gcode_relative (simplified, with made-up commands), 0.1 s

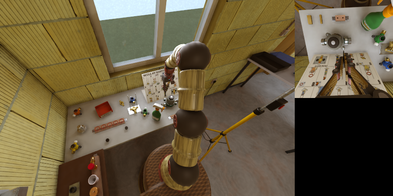R 613 -253 193, 0 0 -100, 2 100 0, 4. Base. Camera 49 159 941, 57 -23 -79, -38 -93 0

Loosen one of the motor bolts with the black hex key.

G91 G1 X-0.5 Y-0.3 Z-5.9 A0.0 B0.0 C0.0 S0.0
